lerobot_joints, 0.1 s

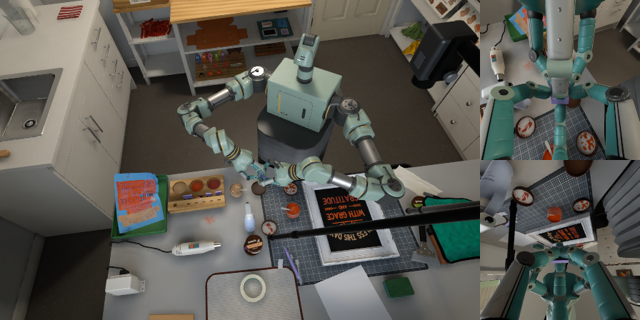R joints 87 30 -70 104 -92 86 67, 442 19 244, -15 64 -75, -92 19 35, 2, tips 0 -8 145, 6 3 146, -11 6 146. L joints 84 47 -73 125 -103 62 -75, 440 33 229, 18 -75 -64, -77 -51 38, 29, tips 0 24 132, 21 -12 133, -17 -9 133. Torso joints 263. Base. Camera 945 308 1280, -43 -33 -84, -52 85 -7
{"right_j1.pos": 87.4, "right_j2.pos": 30.4, "right_j3.pos": -70.0, "right_j4.pos": 103.7, "right_j5.pos": -92.5, "right_j6.pos": 86.0, "right_j7.pos": 66.7, "right_grip.pos": 2, "right_thumb_x.pos": 0.0, "right_thumb_y.pos": -7.8, "right_thumb_z.pos": 145.3, "right_index_x.pos": 6.3, "right_index_y.pos": 2.6, "right_index_z.pos": 146.0, "right_middle_x.pos": -11.1, "right_middle_y.pos": 6.2, "right_middle_z.pos": 146.3, "left_j1.pos": 84.4, "left_j2.pos": 47.4, "left_j3.pos": -72.9, "left_j4.pos": 125.4, "left_j5.pos": -103.5, "left_j6.pos": 61.7, "left_j7.pos": -75.3, "left_grip.pos": 20, "left_thumb_x.pos": 0.0, "left_thumb_y.pos": 24.1, "left_thumb_z.pos": 132.3, "left_index_x.pos": 20.7, "left_index_y.pos": -11.5, "left_index_z.pos": 132.5, "left_middle_x.pos": -17.0, "left_middle_y.pos": -9.3, "left_middle_z.pos": 132.5, "t1.pos": 262.7, "forward.pos": 0.0, "left.pos": 0.0, "turn_left.pos": 0.0}

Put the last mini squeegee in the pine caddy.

{"right_j1.pos": 87.5, "right_j2.pos": 30.4, "right_j3.pos": -70.0, "right_j4.pos": 103.7, "right_j5.pos": -92.5, "right_j6.pos": 86.1, "right_j7.pos": 66.7, "right_grip.pos": 0, "right_thumb_x.pos": 0.0, "right_thumb_y.pos": 0.4, "right_thumb_z.pos": 141.0, "right_index_x.pos": -6.6, "right_index_y.pos": -3.4, "right_index_z.pos": 138.3, "right_middle_x.pos": 3.2, "right_middle_y.pos": -1.6, "right_middle_z.pos": 138.1, "left_j1.pos": 84.4, "left_j2.pos": 47.5, "left_j3.pos": -72.9, "left_j4.pos": 125.4, "left_j5.pos": -103.5, "left_j6.pos": 61.7, "left_j7.pos": -75.3, "left_grip.pos": 10, "left_thumb_x.pos": 0.0, "left_thumb_y.pos": 22.1, "left_thumb_z.pos": 131.3, "left_index_x.pos": 17.7, "left_index_y.pos": -9.5, "left_index_z.pos": 130.5, "left_middle_x.pos": -15.0, "left_middle_y.pos": -8.3, "left_middle_z.pos": 131.5, "t1.pos": 262.7, "forward.pos": 0.0, "left.pos": 0.0, "turn_left.pos": 0.0}
